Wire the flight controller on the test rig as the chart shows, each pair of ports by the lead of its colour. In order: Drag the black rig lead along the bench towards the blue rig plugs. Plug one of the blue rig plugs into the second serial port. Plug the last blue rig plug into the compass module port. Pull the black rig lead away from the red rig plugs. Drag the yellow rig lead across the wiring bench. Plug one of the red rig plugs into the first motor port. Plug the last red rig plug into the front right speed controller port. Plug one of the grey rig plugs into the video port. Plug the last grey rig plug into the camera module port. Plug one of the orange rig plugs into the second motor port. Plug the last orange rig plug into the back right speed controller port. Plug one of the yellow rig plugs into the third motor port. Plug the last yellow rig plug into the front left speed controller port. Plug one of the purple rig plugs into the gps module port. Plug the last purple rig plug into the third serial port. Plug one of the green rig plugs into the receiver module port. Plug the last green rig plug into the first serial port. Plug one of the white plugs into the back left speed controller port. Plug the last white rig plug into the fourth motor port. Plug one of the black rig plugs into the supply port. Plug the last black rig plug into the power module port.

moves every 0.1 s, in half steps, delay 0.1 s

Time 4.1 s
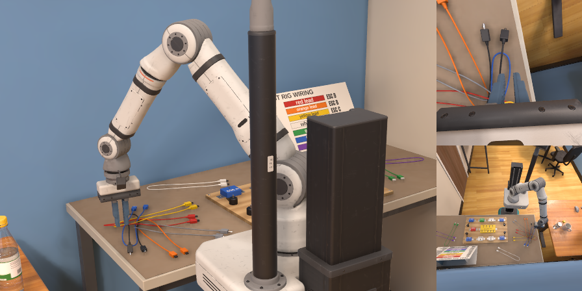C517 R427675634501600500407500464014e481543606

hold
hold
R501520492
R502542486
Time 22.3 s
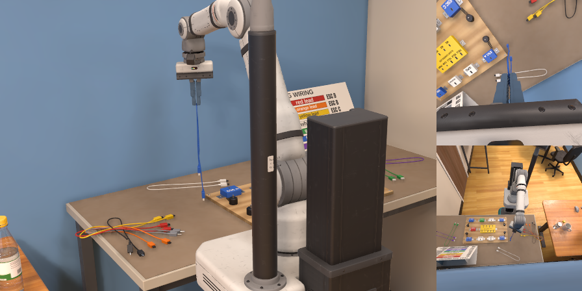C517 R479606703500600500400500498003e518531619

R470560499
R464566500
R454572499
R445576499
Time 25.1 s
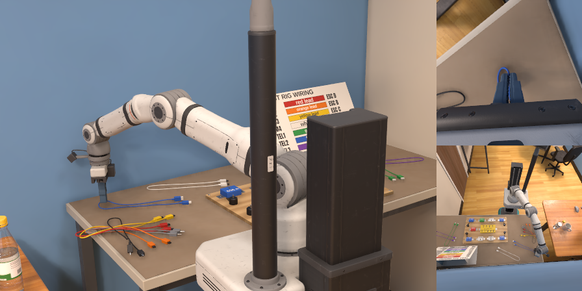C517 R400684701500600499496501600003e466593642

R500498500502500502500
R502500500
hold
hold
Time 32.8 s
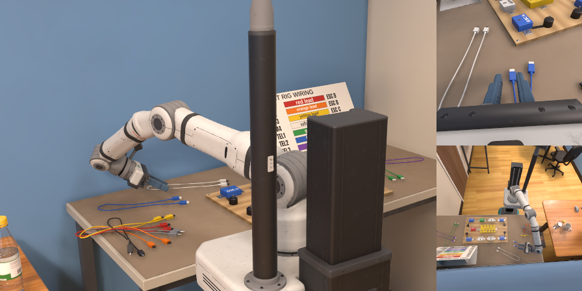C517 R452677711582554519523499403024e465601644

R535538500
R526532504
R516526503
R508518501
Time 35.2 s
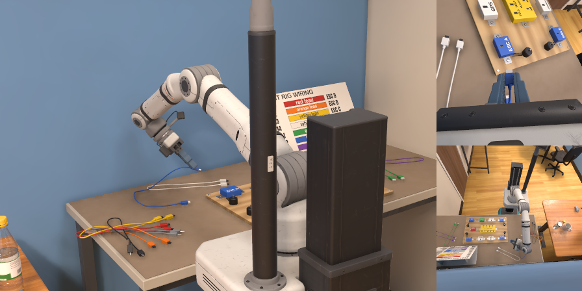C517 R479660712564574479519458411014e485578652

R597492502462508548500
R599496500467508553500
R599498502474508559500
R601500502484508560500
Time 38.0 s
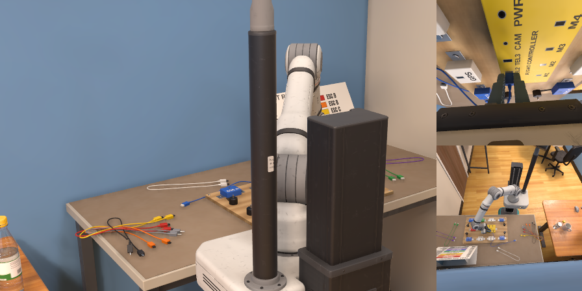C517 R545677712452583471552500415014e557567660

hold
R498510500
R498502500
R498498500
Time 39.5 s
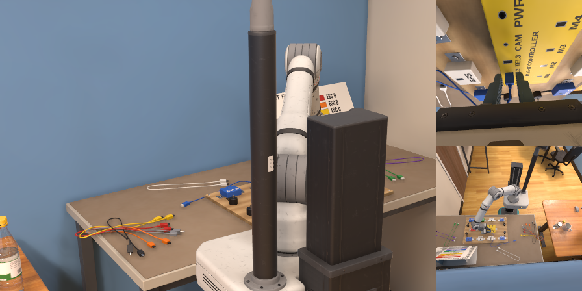C517 R545677712453583471552500415024e556566660

R509440506494508499500
R507416507483522493500
R497412508471538489500
R477418504466546486500
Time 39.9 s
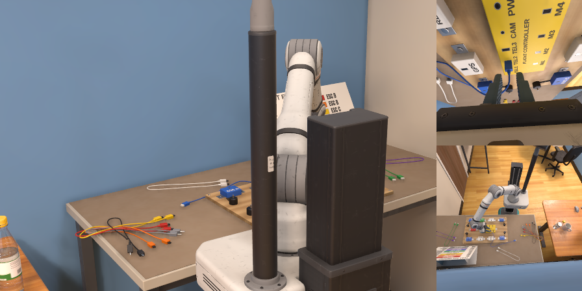C517 R547667713452583470546494411024e556562657

R462428500464548486500
R446448495462548486500
R436466494462548484500
R432480493460546483500
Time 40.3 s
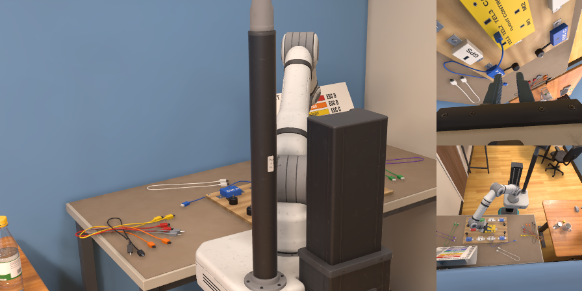C517 R540652713449579466512467406024e553558654

R432486493460546483500
R434492495460546481500
R434494495459544479500
R434496493459544479500
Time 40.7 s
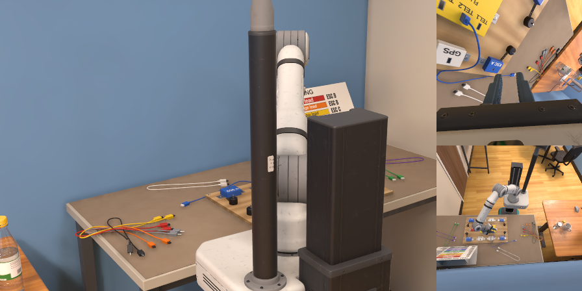C517 R526649712447575461477443421024e547557655

R436500494459544479500
R438500494459542479500
R438500494459542477500
R438500494457542475500
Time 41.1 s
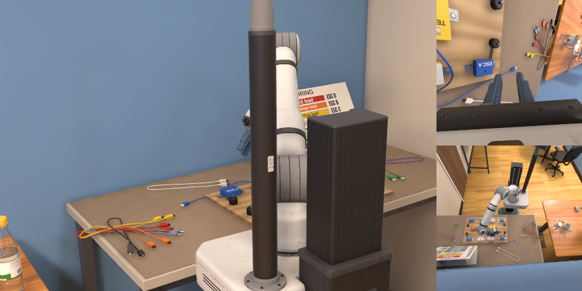C517 R512648711445571456448430452024e541559657

R436502494457540475500
R436504494457538475500
R436508496457538475500
R436512494458538473500
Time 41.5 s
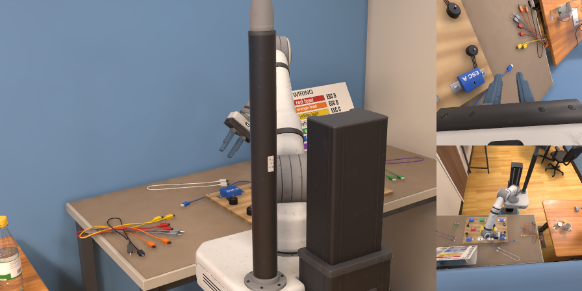C517 R499649710444566451427432492024e534561659

R436520494458538471500
R438530494456536471500
R442542497456534471500
R450556496456534469500
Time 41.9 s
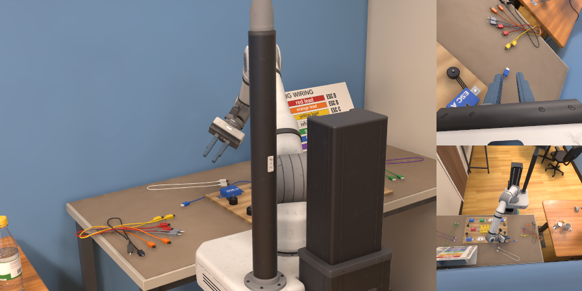C517 R486653709443562446418452531024e528567662

R457564493458532469500
R463572490460530469500
R470574487464526472500
R476570486475518480500
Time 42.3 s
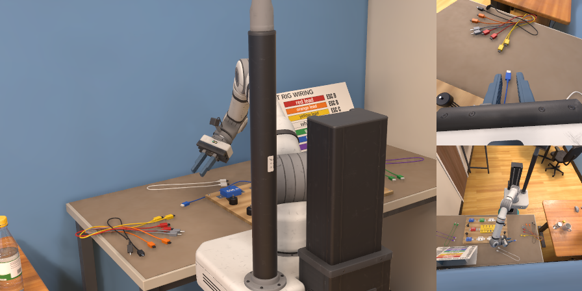C517 R476666707443557440421484560024e522578667

R484556487487510490500
R491532490494506497500
hold
R500500500500500500500
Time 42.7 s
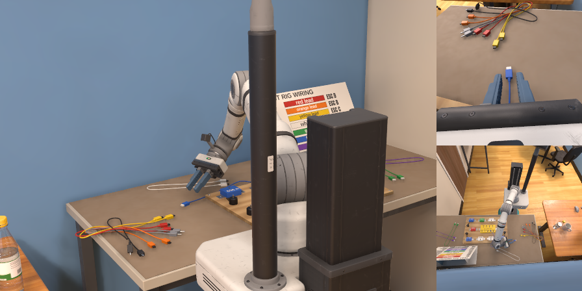C517 R472678705443554438426500568024e519586670

hold
R500500500
R499502496
R490512484
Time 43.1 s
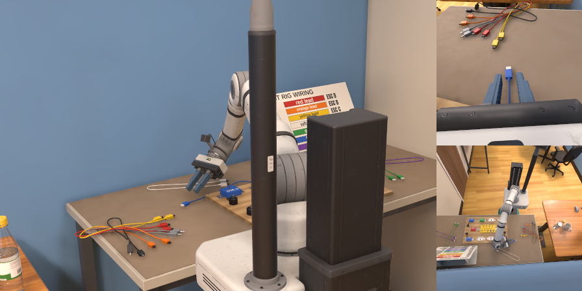C517 R472678705443554438426500568024e519586670

R478524474502500498500
R476532472
R481532479
R490526488
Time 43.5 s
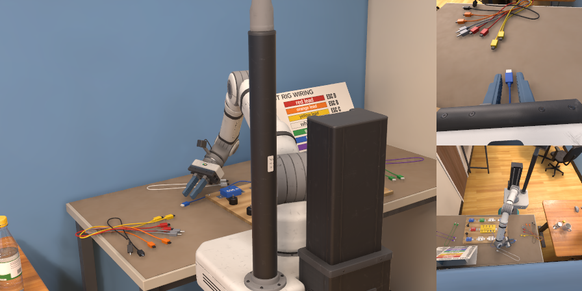C517 R469682701443555439426500568024e517586670

R493516495
R498508498
hold
hold
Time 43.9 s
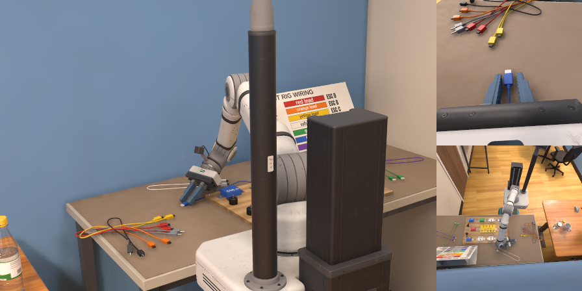C517 R467686699443555439426500568024e515588670

R500500500500500500476
hold
hold
hold
hold
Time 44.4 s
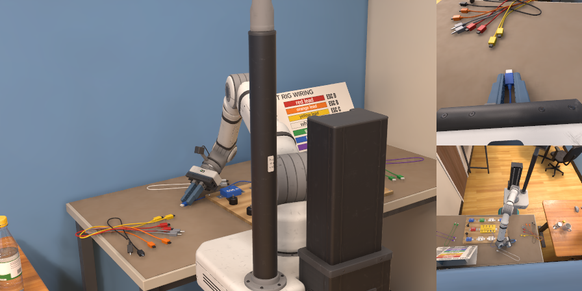C517 R467686699443555439427500568014e516588670

hold
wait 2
R502468498501500496500
R507436497500500490500
R515408496499500471500
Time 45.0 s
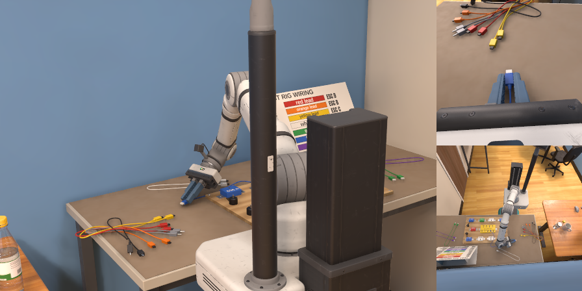C517 R467682699444556439427501568014e516586670

R523402494496500453500
R535404494497498441500
R546412489500498437500
R561424488504500436500
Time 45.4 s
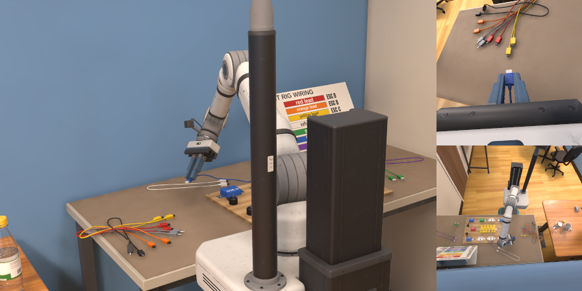C517 R473663698466570437431527567014e514570661

R569438485508500437500
R580454483512498437500
R586468482516498438500
R592478483522496441500
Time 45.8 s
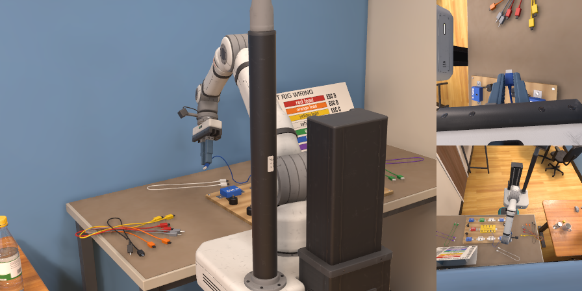C517 R488651695500582442448549570014e513558652

R596486481528496442500
R601494480533494445500
R605498479537490449500
R611500478542486456500
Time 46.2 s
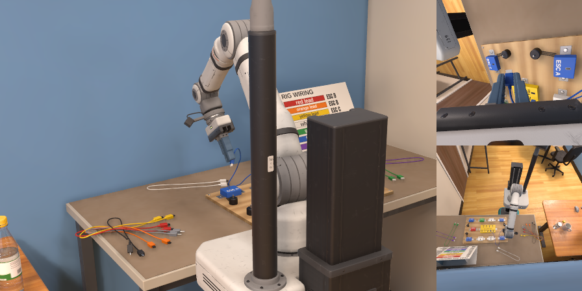C517 R508648691535585460467551580014e514548642

R620502475547482463500
R624504474549480475500
R626508474547478485500
R626516476541478495500
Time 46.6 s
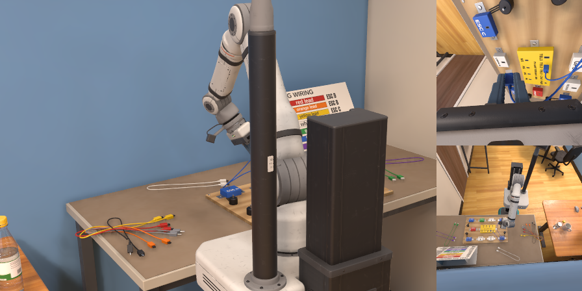C517 R532649686557582493467530589014e519536628

R620526475534480502500
R603542478527482508500
R582558481520484511500
R555570487513486510500
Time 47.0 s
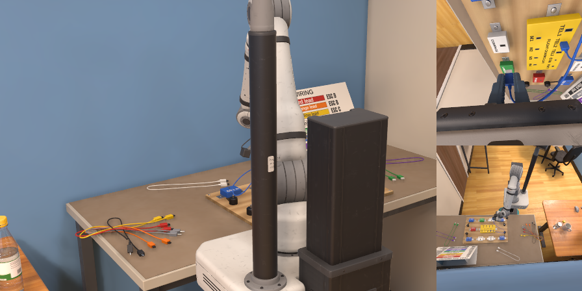C517 R555655681554582520455508589014e530529618

R534574491509488510500
R517570497505492507500
R507560497503496505500
R502536498
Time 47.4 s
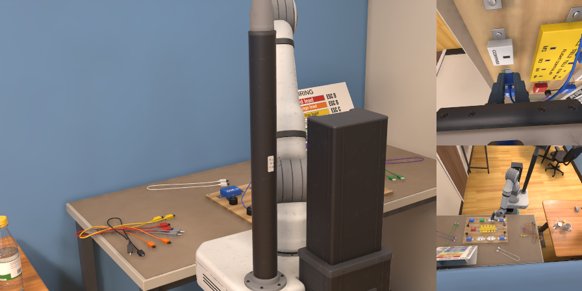C517 R561669680548583528448501586014e535533626

R500514500500500502500
R500500500
hold
R500500500
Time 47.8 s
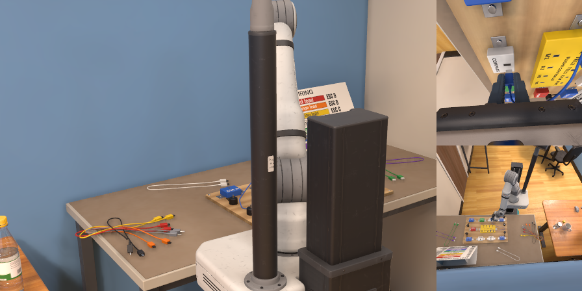C517 R561672680547584528448500586014e535535630

R499506496
R499510494500500502500
R499514494
R500514498
R500512500
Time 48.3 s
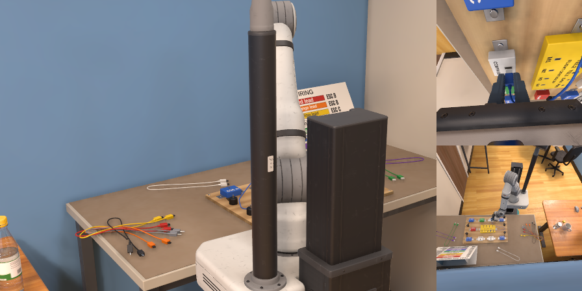C517 R561674679546584528448500586014e535536631

R500508502
R498508500
R500508500
R500508500
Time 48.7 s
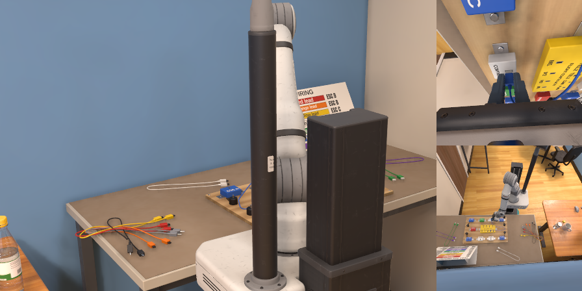C517 R561676679547584528448500586014e535537633

hold
hold
R500512500497500504500
R498516500
R498522500
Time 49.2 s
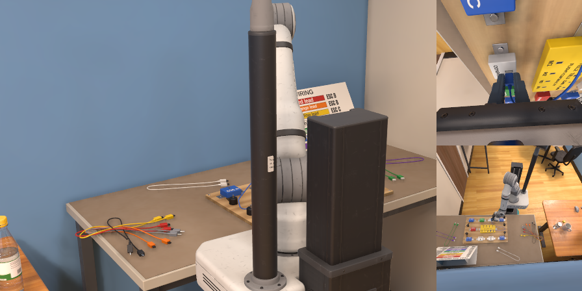C517 R561676679547584529448500586014e535537633

R498528500497500504500
R498528500
R498518500
R498510500
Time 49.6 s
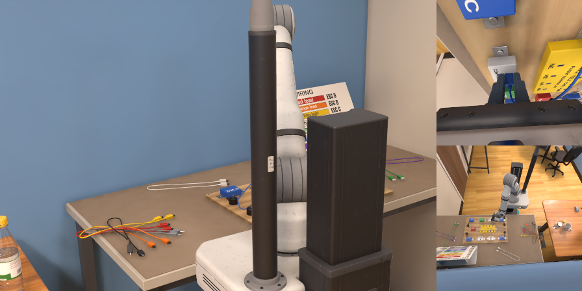C517 R561677679547583529449499586014e535539635

R498500498
R498498498
hold
hold
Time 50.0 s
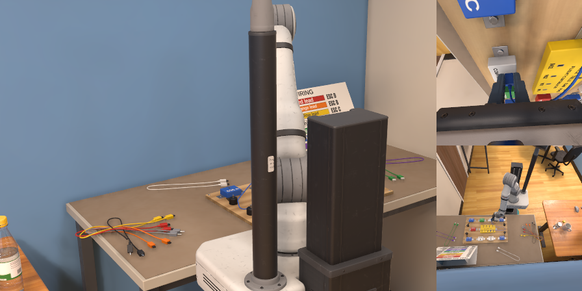C517 R561677679546584528448500586014e535538634

R500500500500500500500
hold
hold
hold
R500500500500500500510
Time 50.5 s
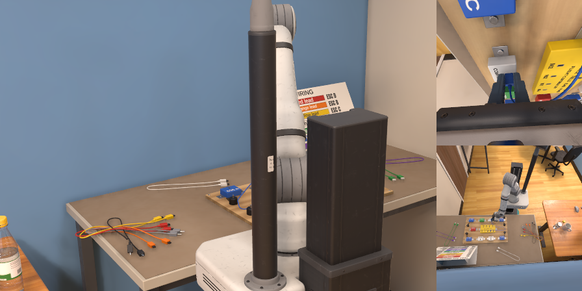C517 R561677679546584528448500586014e535538634

hold
hold
hold
hold
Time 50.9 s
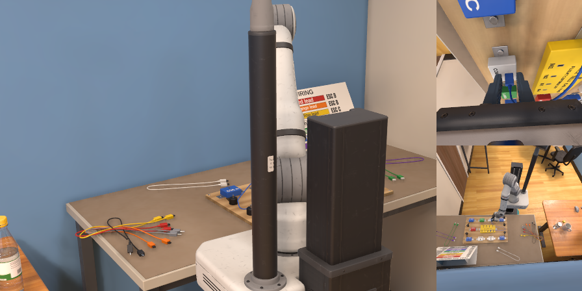C517 R561677679546584528448500586024e535538634

hold
R493468495500500500489
R481436491498498498500
R468414487499494496500
R454412486495492495500
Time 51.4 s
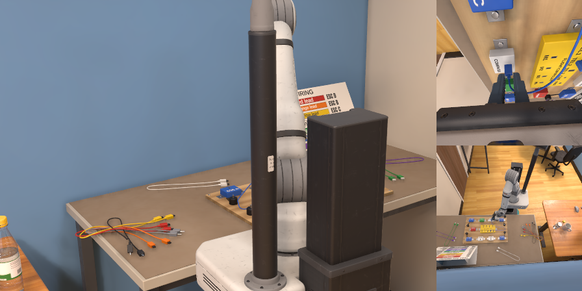C517 R559669678546584528447500585013e534534628

R431418491493488495500
R406428491493486493500
R388448494491484492500
R377466496489482494500
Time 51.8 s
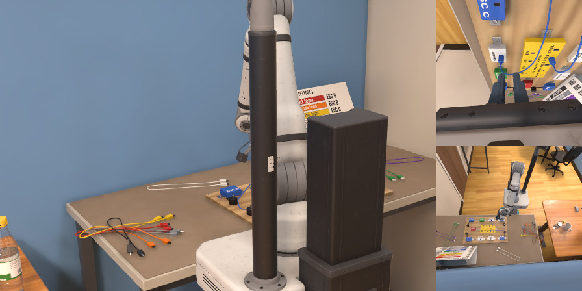C517 R543652676547583529440506580013e530526610

R371482497487480496500
R369490495487480496500
R369494495484478497500
R369498495482476499500
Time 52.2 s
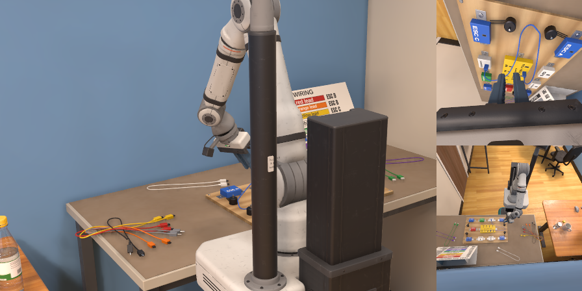C517 R516648675546584528430515570013e521526607

R369500497481474503500
R367502497481474505500
R367502497479472507500
R367502497478470509500
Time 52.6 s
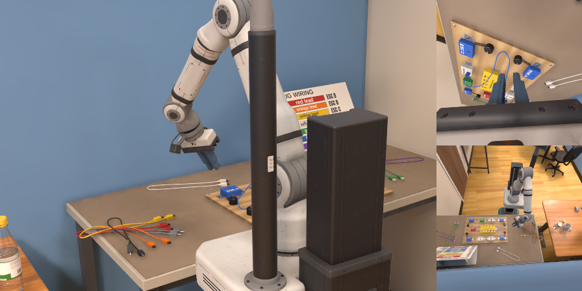C517 R489648674540588525418522553013e511529609

R369504497478468511500
R369506497478468513500
R369508497477466515500
R369512497479466517500
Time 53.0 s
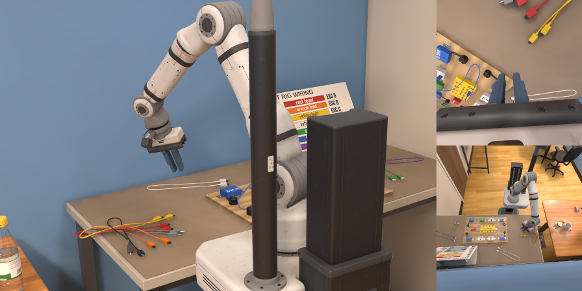C517 R462648673528594518407522530013e501534612

R371520497479466517500
R373530498479466517500
R379550499481466517500
R392566501483468517500
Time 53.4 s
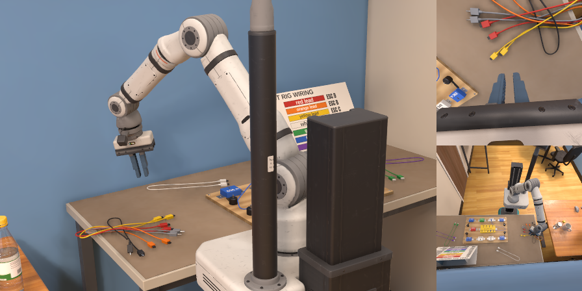C517 R435653672513599509401513503013e490541616

R421580501487474516500
R447586502490478515500
R473582502492486511500
R488568502497492506500
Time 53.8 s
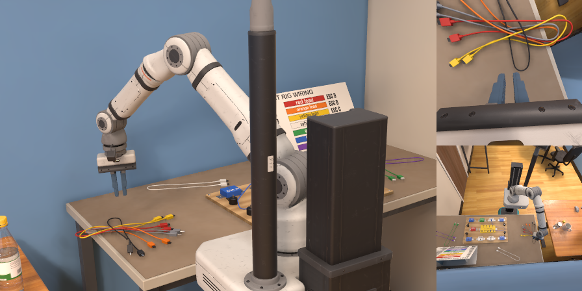C517 R420668671502600501401502484013e479553623

R498542502
hold
R502500500500500502500
hold
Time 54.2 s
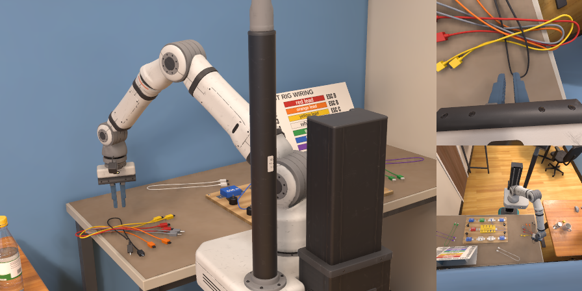C517 R419676671500600500402500482013e476558626

hold
R498522502
R496544501
R496556499
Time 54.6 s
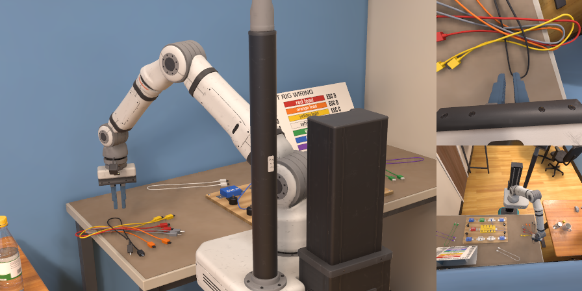C517 R419678672500600500402500482013e476558626

R498548500
R502534498
R502522500
hold
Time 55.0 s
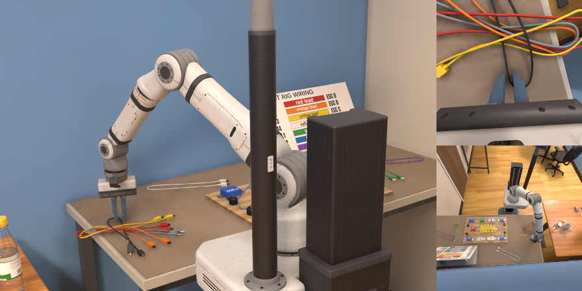C517 R419687672500600500402500482013e473564629

R500502500
hold
R500502500500500498500
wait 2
R500502500500500500497
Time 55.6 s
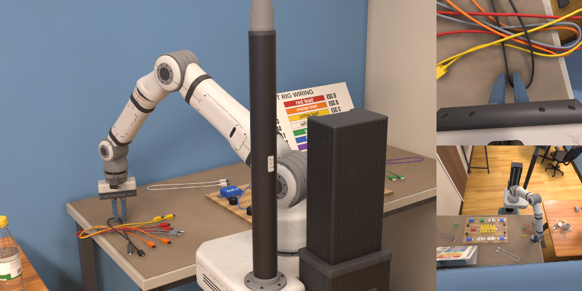C517 R419688672500600500402500482013e472565629

hold
R500502500500500500497
hold
R502502500500500500497
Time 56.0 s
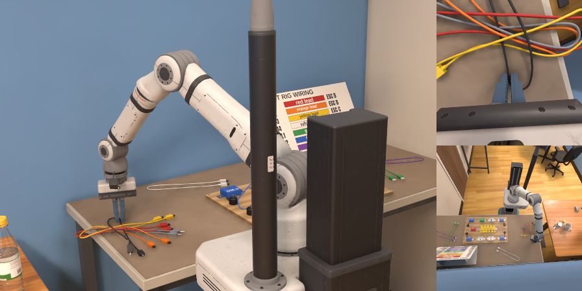C517 R418688672500600500402500482004e472565629

hold
hold
hold
R502492500
R502480500500500500507
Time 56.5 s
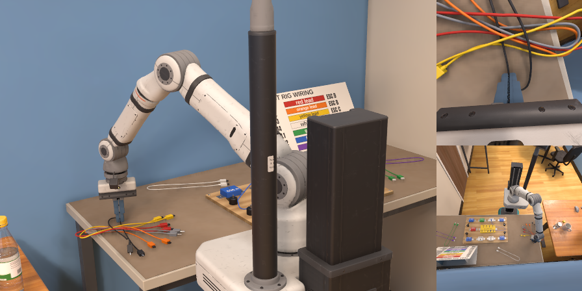C517 R418688672500600500402500482001e472565629

R502460502
R504442503
R507422507500500500507
R509404510
